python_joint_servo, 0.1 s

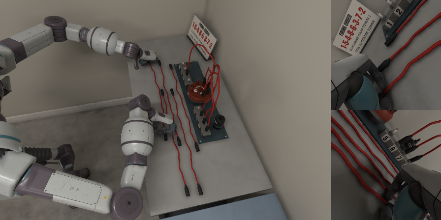R joints 84 40 -72 108 22 -108 69, 713 -222 802, -14 -38 -91, 93 -37 1, 6, tips 25 39 132, 27 77 134, 9 54 92. L joints 97 47 -82 92 32 -69 43, 857 316 802, 3 40 -92, -100 8 0, 9, tips 24 -36 133, 26 -77 134, 8 -54 92. Torso joints 416. Base. Camera 491 -655 1835, 24 47 -85, 89 -46 0
right.servo_j([1.469, 0.697, -1.251, 1.889, 0.378, -1.886, 1.204])
right.gripper.move(0.006)
right.move_thumb(0.025, 0.039, 0.132)
right.move_index(0.027, 0.077, 0.134)
right.move_middle(0.009, 0.054, 0.092)
left.servo_j([1.685, 0.824, -1.438, 1.602, 0.557, -1.202, 0.758])
left.gripper.move(0.009)
left.move_thumb(0.024, -0.036, 0.133)
left.move_index(0.026, -0.077, 0.134)
left.move_middle(0.008, -0.054, 0.092)
torso.move(0.416)
base.move(0.000, 0.000, 0.000)

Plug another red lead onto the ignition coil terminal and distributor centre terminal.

right.servo_j([1.469, 0.696, -1.251, 1.885, 0.381, -1.882, 1.201])
right.gripper.move(0.010)
right.move_thumb(0.024, 0.037, 0.133)
right.move_index(0.026, 0.079, 0.135)
right.move_middle(0.009, 0.054, 0.093)
left.servo_j([1.684, 0.822, -1.439, 1.597, 0.557, -1.199, 0.756])
left.move_thumb(0.024, -0.037, 0.133)
left.move_index(0.026, -0.079, 0.135)
left.move_middle(0.009, -0.054, 0.092)
